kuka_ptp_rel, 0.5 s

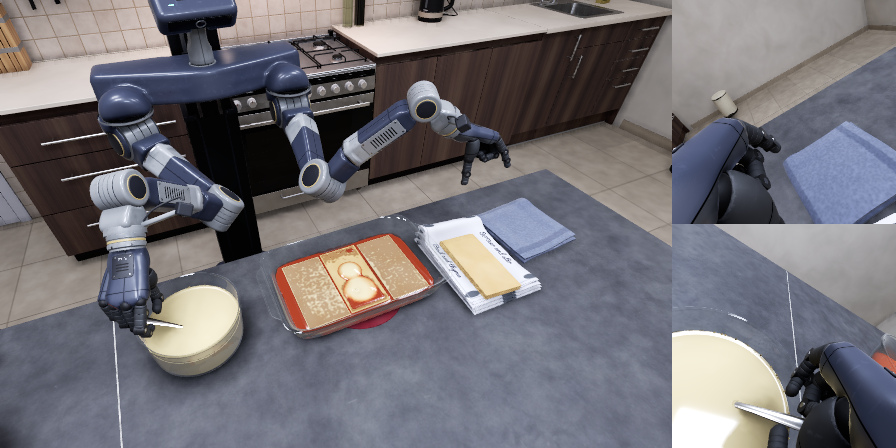R joints -30 70 46 89 -42 -89 -17, 619 -227 76, 16 2 -99, 96 -26 14, 16, tips 17 25 106, 17 69 108, 6 43 74, -10 40 66, -22 39 59. L joints -1 80 43 77 -70 -80 24, 549 539 148, 27 20 -94, -10 -97 -23, 67, tips 15 9 124, 15 -102 124, 6 -43 74, -10 -40 66, -21 -39 59. Torso joints 456. Camera 1108 -93 644, -69 30 -65, 40 92 0

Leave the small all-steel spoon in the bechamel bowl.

R: PTP_REL {A1 1.88, A2 8.06, A3 -4.96, A4 -3.72, A5 -3.60, A6 -5.14, A7 0.45}
R: GRIP(39.4)
R: SET_thumb({thumb_x -1.7, thumb_y -13.6, thumb_z 8.6})
R: SET_index({index_x -1.1, index_y 13.3, index_z 9.0})
L: GRIP(67.4)
